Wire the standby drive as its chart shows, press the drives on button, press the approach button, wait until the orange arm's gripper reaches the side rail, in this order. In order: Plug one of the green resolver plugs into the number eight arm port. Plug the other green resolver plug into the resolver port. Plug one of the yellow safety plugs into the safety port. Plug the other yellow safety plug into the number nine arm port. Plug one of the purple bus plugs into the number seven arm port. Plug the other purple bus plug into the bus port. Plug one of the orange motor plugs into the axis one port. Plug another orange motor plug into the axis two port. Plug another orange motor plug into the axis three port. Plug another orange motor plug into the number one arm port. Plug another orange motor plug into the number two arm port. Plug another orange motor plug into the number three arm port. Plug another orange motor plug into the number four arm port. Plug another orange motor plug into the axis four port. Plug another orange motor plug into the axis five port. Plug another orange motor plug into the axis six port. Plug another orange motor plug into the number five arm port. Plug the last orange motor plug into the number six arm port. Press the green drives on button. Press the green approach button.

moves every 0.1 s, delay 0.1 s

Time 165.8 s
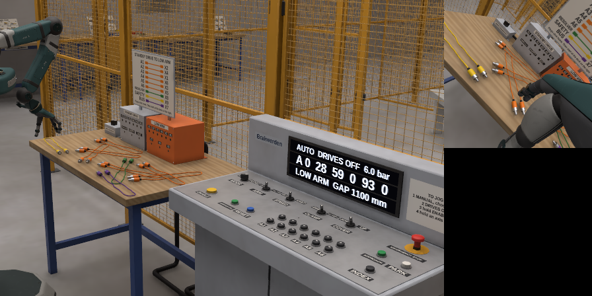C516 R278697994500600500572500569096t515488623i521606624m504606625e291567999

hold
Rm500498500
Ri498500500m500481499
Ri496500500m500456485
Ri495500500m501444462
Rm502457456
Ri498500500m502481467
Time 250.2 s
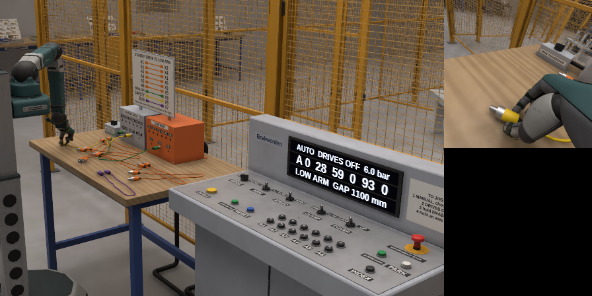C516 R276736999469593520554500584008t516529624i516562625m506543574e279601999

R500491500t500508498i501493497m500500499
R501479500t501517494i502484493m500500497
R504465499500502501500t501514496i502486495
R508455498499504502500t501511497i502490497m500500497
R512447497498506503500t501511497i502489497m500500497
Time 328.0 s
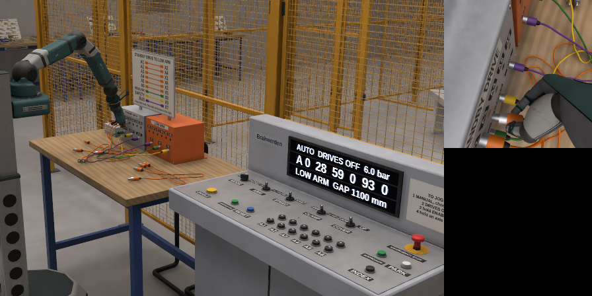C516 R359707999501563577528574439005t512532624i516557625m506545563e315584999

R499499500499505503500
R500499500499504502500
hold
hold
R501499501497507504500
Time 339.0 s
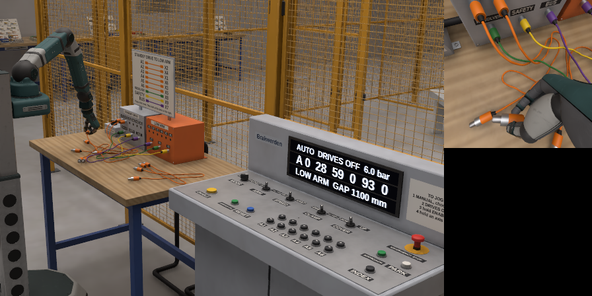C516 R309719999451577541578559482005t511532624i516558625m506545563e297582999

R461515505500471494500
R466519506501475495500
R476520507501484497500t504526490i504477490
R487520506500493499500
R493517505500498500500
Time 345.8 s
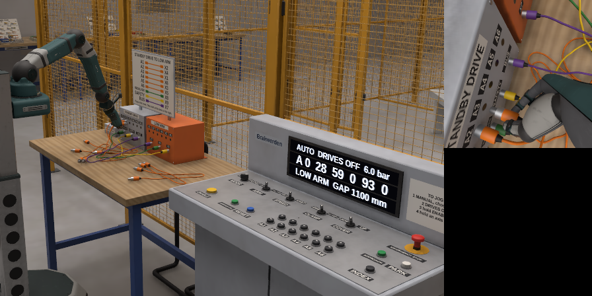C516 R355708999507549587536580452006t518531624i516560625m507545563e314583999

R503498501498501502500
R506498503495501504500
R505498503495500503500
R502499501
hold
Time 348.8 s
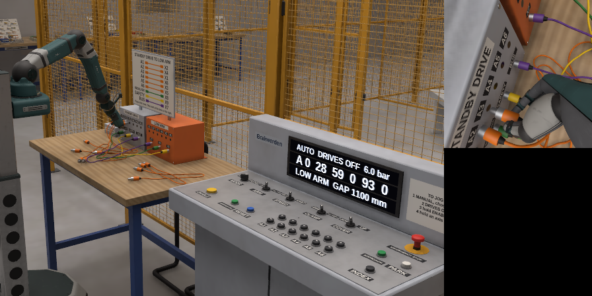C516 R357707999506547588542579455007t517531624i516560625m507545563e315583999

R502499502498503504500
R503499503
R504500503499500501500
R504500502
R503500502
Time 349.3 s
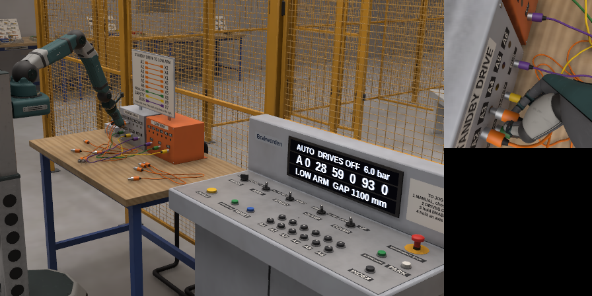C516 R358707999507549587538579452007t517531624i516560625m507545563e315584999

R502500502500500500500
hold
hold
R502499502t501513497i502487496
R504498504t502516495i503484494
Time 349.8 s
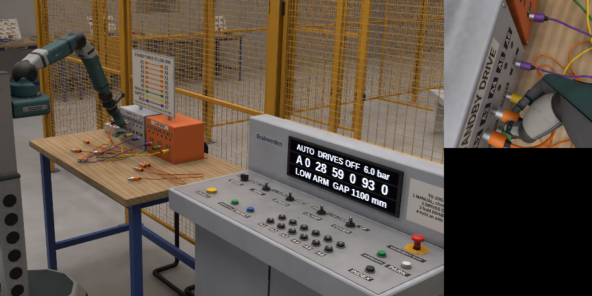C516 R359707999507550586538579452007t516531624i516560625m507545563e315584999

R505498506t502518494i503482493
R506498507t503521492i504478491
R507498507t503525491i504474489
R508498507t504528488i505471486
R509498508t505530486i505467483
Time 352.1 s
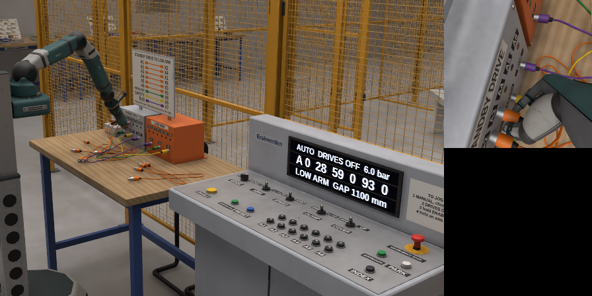C516 R361707999507550586538579451011t515529624i515565626m507545563e316585999

R494490482500500499500t500496501i500503500m499500507
R490487477499497498500m499500506
R485484475496486492500m500500506
R481486475492474487500m500500502
R482498476489467483500m500500502
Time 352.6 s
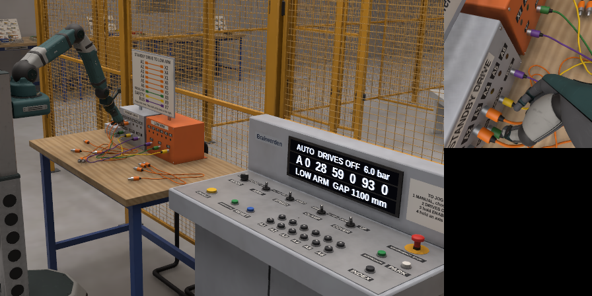C516 R355700999499553585551573455018t515523625i515570625m506543572e314576999

R484511477488462480500m500500502
R486518480487460478500m500500502
R487519481487461478500
R487519480486461478500
R486520480486461478500
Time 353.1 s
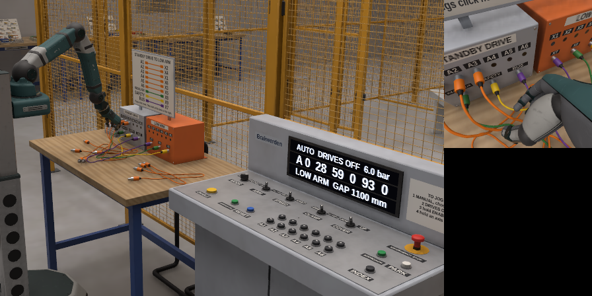C516 R346708999472577557593537495018t515524625i515570625m506543574e316574999

R486520481486461478500
R485520482486461478500
R484519482486461478500
R483520481485461478500
R483520482486461478500
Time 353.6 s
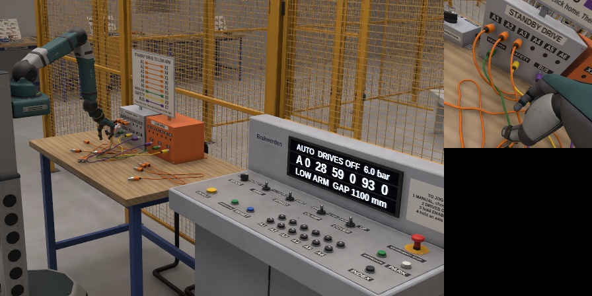C516 R339720999484598514581505558018t515524625i515570625m506543574e318580999

R484519483487464479500
R490511489492478487500
R496504496497492495500
hold
hold
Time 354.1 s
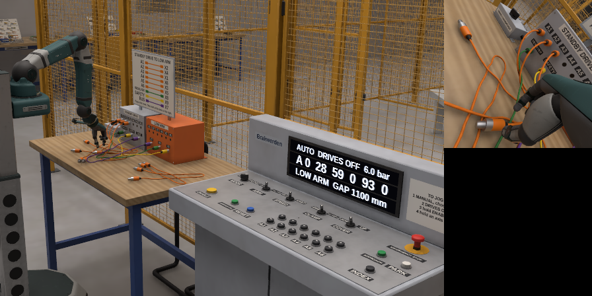C516 R335726999507600496550500586018t515524625i515570625m506543574e317585999

R497502500498491494500
R494505499496481487500
R493507498495478484500
R493508498495478484500
R493512498496481485500
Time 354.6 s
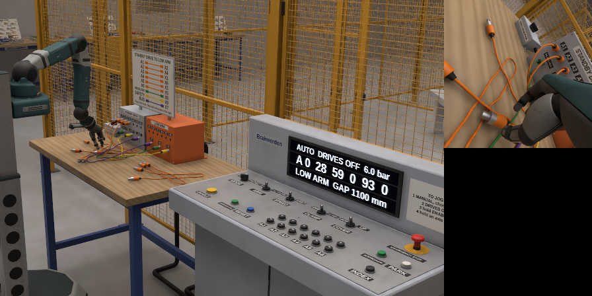C516 R333728999527596495526498597018t515524625i515570625m506543574e316588999

R493516498497485488500
R495517499498491493500
R497515500
R499509500
hold
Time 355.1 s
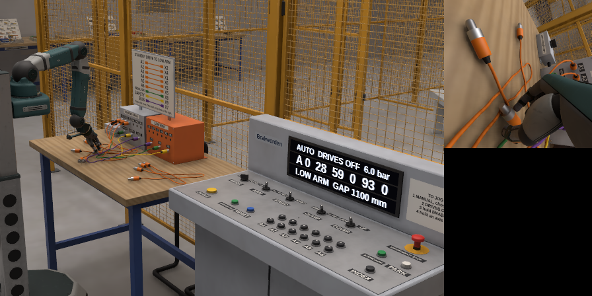C516 R331736999542591497507500600018t515524625i515570625m506543574e315598999

hold
R499500500t500506500i500495500
R499501500
R500501500t500506500i500495500
Rt501506500i500494500
Ri500494500
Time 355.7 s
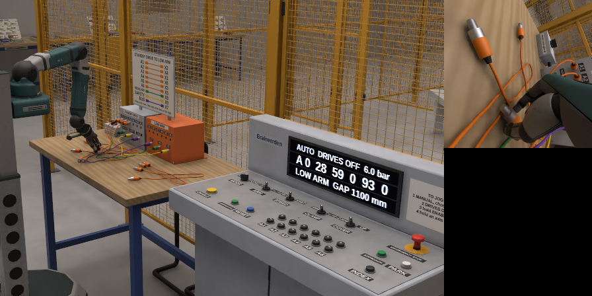C516 R331736999541591497507500600011t514529625i515566626m506543574e315599999

Rt501500500i501493500
Ri501492499
R500500500i501490499
R499492500500501501500i501490499
R498482503501502503500i501491499
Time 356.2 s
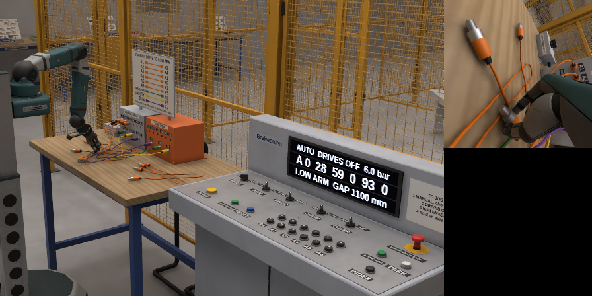C516 R331736999541591497507500600011t515526625i515561627m506543574e315598999

R493474514502506508500t501510498i502491497
R486474524504510514500t501518495i502485494m500500497
R479481535505512517500t502526492i504479490
R475491541505513518500t502526491i504477490m500500497
R474503542504513518500t502525492m500500497
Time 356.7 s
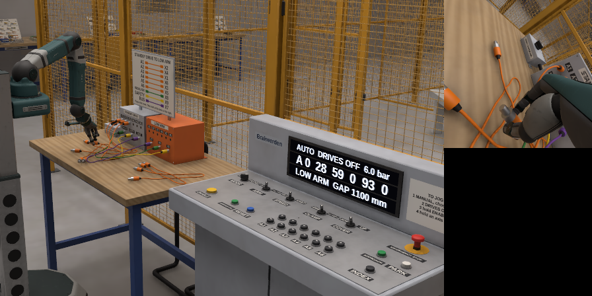C516 R323725999520598499523497597007t515529625i516557626m506544572e308586999

R473513540503511516500m500500497
R470516530502507512500m500500497
R468514521502502508500
R475514512t504524492m500500497
R485514506500499502500
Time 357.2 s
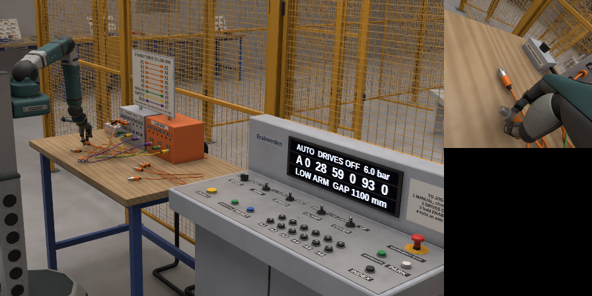C516 R307731999497600501536500593006t514529625i518557626m506544568e297591999

R493508503500499501500
R497503500t504524492m500500497
hold
hold
Rt505524492m500501499
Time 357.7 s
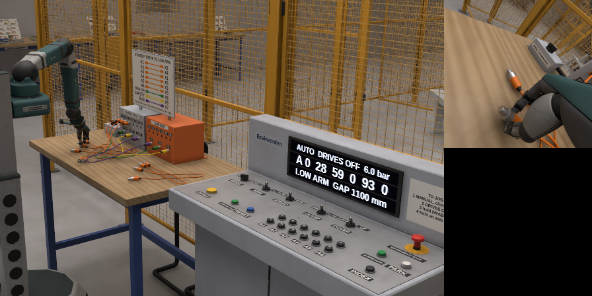C516 R305735999496600501536500593006t515529625i518557626m506544564e295595999

hold
Rt502514496i500487495
R500499500t499501500i500499500m500499500
R500498500t499498500i500502500
Rt499496500i501503500
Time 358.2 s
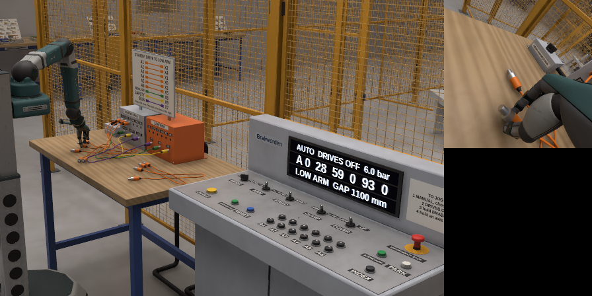C516 R305734999496600501536500593008t515528625i518559627m506544563e295595999

R500497500t500492499i500511499m500500503
R500494500i498512498m500500506
R501489499t500498500i497508499m500501507
R503484498t500503500i497502500m500500506
R509483497500502500500m500500505
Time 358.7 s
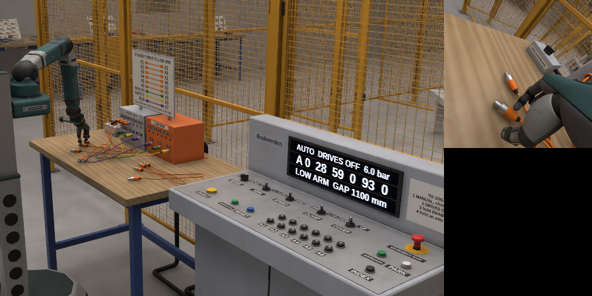C516 R305731999497600501536500593021t515521624i516570625m506544569e295592999

R519488492500505500500
R521493492500505500500i500499500
R513497495i500499500m500500502
hold
hold
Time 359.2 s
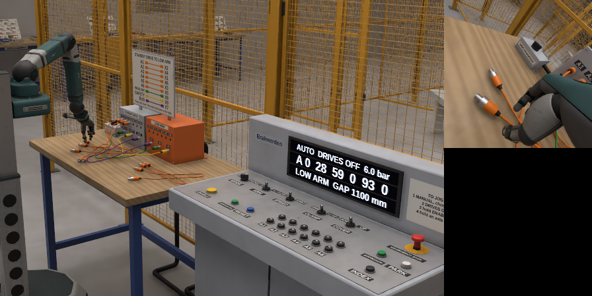C516 R312726999497600501541500591017t515525624i515569626m506543574e299587999

hold
hold
R492505509501499501500
R483510517501498502500
R483515516
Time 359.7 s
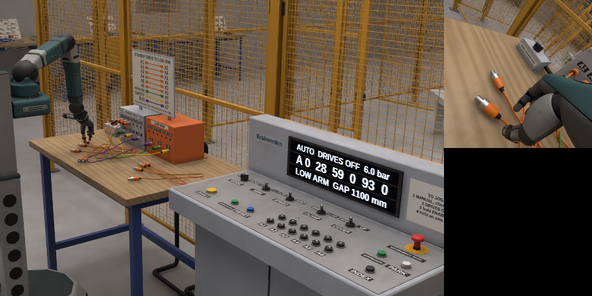C516 R310727999496600502540500592016t515525624i515569626m506543574e298588999

R487518511500498501500
R491516505501499501500
R495513502
R497507501
hold
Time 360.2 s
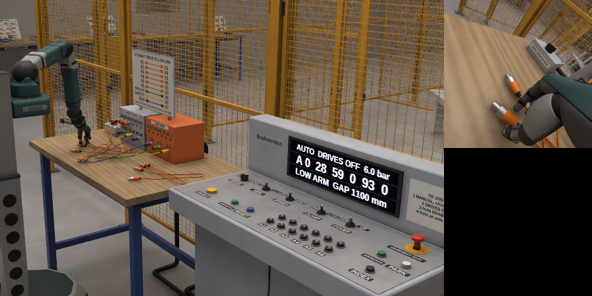C516 R304735999494600503538500592016t515525624i515569626m506543574e295596999

R500500500
hold
Rt500505500i500494500
R497500500
R494501500500499501500t500505500i500494500
Rt500504500i500494500
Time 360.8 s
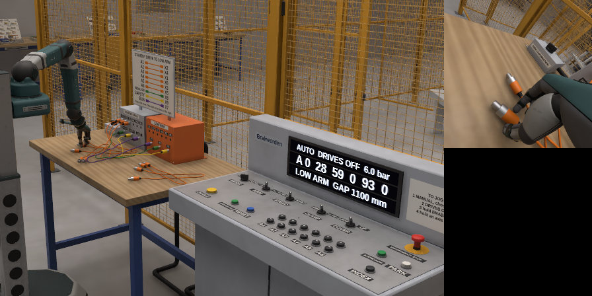C516 R304736999494600503538500592011t515528624i515565626m507543574e294597999

R498500500500500500500t500504500i501494500
R500500500t500500499i500497499
R500500500500501501500t501504499i501495498m500500499
R502500501503511507500t501509498i501491497m500500497
R504500501508521514500t501512497i501490497
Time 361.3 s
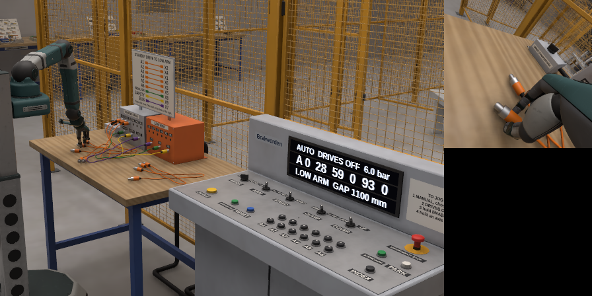C516 R303736999493600503538500592008t515529624i515561626m506543574e294597999

R504501500511525516500t501511497m500500497
R505501499513526517500t501511497i502489497m500500497
R505502498516525517500m500500497
R505503498519523516500m500500497
R504504497521521515500
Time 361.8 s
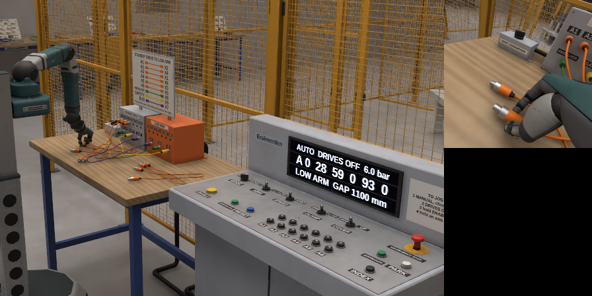C516 R304736999472590532574500567006t515531624i516560626m507544570e297602999

R503504497522518515500m500500497
R502503498515511510500
hold
Rm500500497
hold
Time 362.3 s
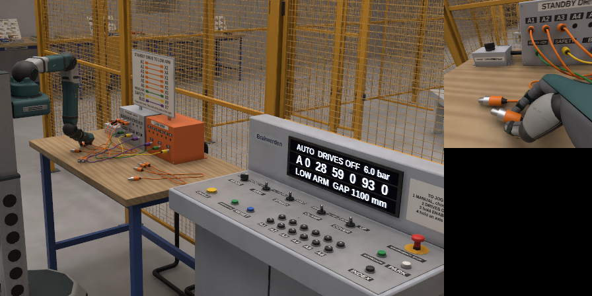C516 R305736999467570563589501545006t515531624i516560626m507544566e298613999

R500501499500500500500
R500495499t502517495i502484494m500501499
R500485500t503525491i504477490
R503474497500502501500t503525490i504476489
R509464492499505504500t504527490i505475489
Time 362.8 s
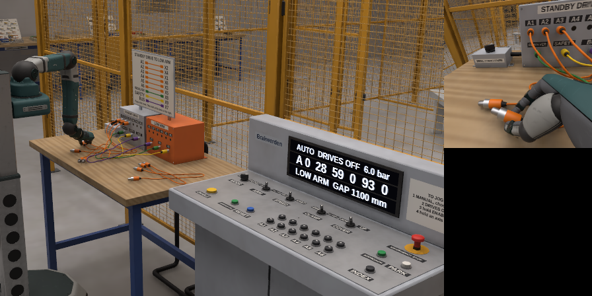C516 R305733999467570563589501545005t515532624i516559625m507545563e298610999

R515459485497508507500
R521457477496512510500
R525456472496515512500
R527456471496517513500
R532461471495519514500
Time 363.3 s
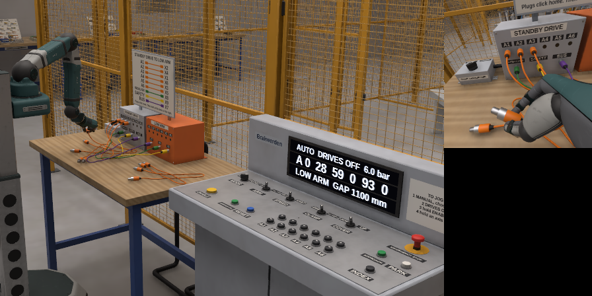C516 R314711999469569566595516528006t515531624i516559626m507545563e303585999

R540471472495521514500
R547482474496523514500
R553493476496524514500
R556500477497525514500
R557503477497525513500
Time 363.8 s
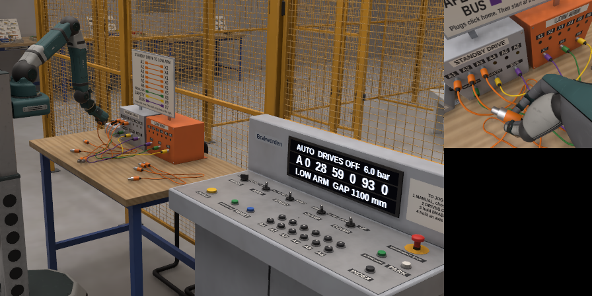C516 R336698999479567571590542488006t515531624i516559626m507545563e311566999

R558502476497524513500
R558502476497524512500
R557502477498523512500
R557503477498523511500
R553507482498520510500
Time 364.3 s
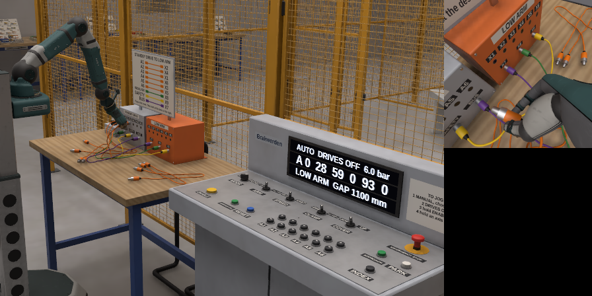C516 R366699999496567574563560450006t516531624i516559626m507545563e323567997

R546513491499514507500
R535516499499508504500
R522516504
R512512504
R505505501
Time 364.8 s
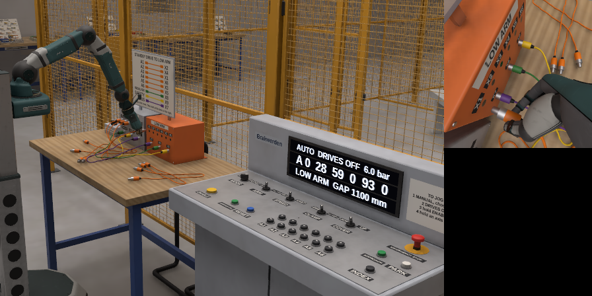C516 R388706999504568573543565437006t516531624i516559626m507545563e332577994

hold
hold
R500500500
R502500501500499500500
R506499502498497499500
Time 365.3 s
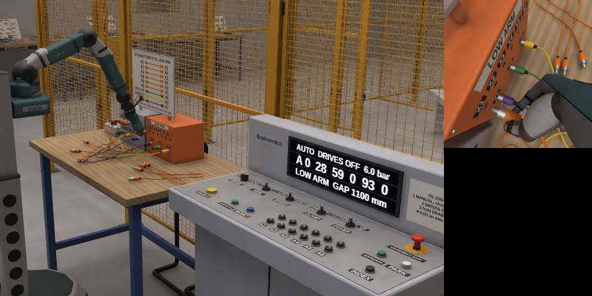C516 R389707999505568573543565437006t516531624i516559626m507545563e333578995

R507499502498496499500
hold
R501499500
R500499500500500500500
hold
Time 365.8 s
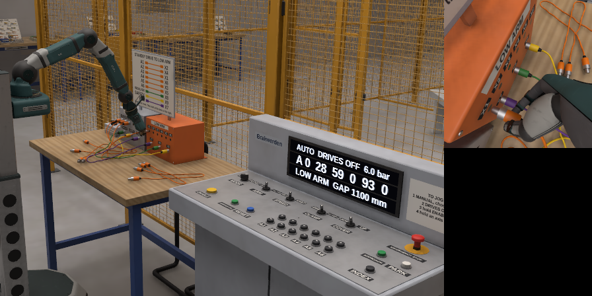C516 R391707999502569572546563438006t516531624i516559626m507545563e334579995

R501500501
R502499502499500501500
R503499502499500502500
R504499503
R504500503
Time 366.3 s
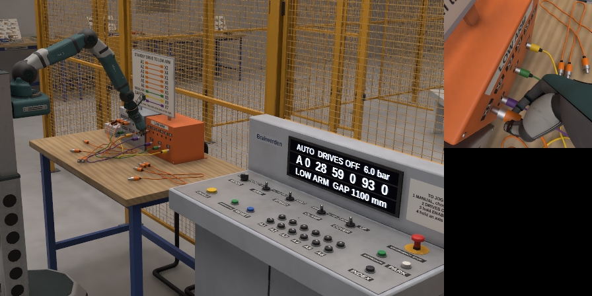C516 R392707999501570571545563437006t516531624i516559626m507545563e334580995

hold
hold
R502499502
R504499504t504535483i507467482
R506498506t505537482i508465481
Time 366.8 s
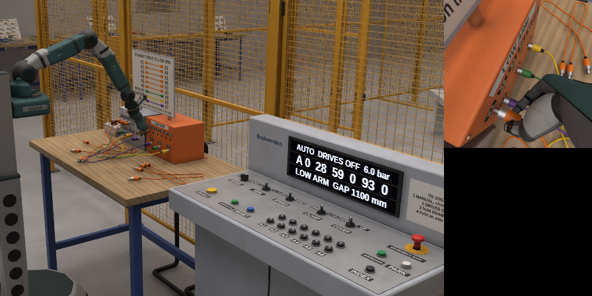C516 R393707999501570571545563437006t515532624i516560626m507545563e334581995

R507498507t505538481
R506499507i508464480
R507499507
R509499508t507536482
R510498509
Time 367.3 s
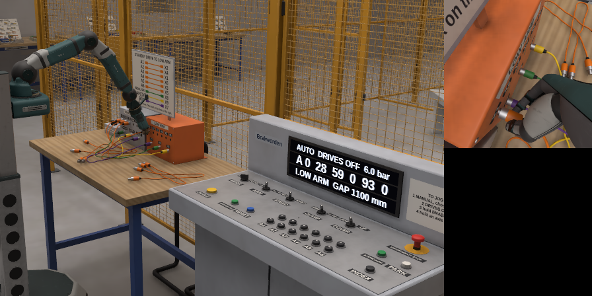C516 R394707999500571571544563436004t513534624i515561626m507545563e335582995

hold
Rt507535483i508462479m500500499
R504498505
R501498502
R499499500
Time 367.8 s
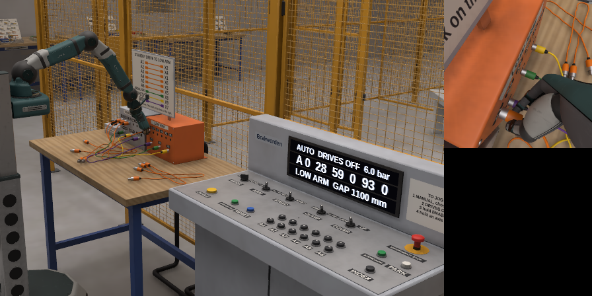C516 R395707999500571571544563437004t514533624i515561626m507545562e335583996

R498499499
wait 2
R500499500t503528488i506470486
R501499501t501510497i502489497
Rt500499500i500501500
R500499500t501497500i500503500
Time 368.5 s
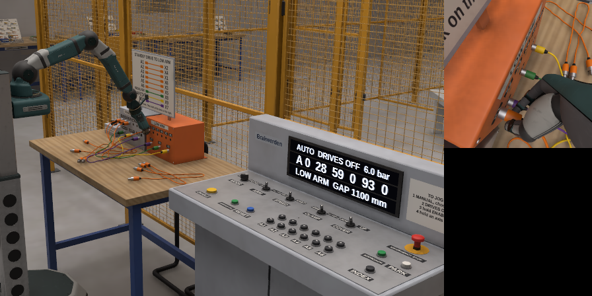C516 R395707999501570571545563437005t515533624i515561626m507545562e335582995

R499496496t501495500i500504500
R497491490500501500500t501492500i500507499m500499505
R493485483t500494500m500499504
R488481480500499498500t500497500i500503499m500499508
R476483486499491495500m499499507
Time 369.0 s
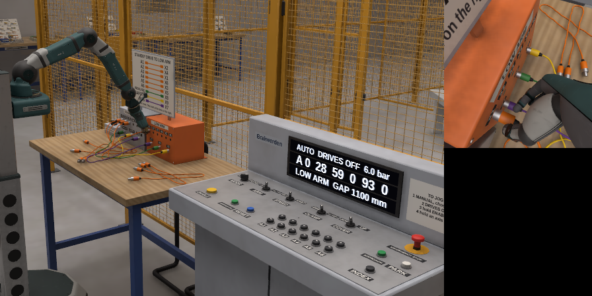C516 R393703999502570571544563436016t515525624i515568625m507544566e333577993

R464489497499483492500i500499500m499500506
R457501513499478491500
R456512525498476490500m500501502
R456518531498474490500
R455518532499474489500
